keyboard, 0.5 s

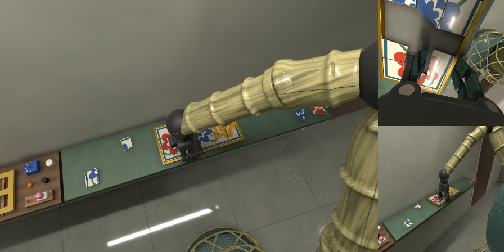R -48 824 279, 0 100 0, 35 0 -94, 65. Base. Camera 856, -3 91 41, 100 4 0

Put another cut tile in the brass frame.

> d60 r26 w19 e3 z7
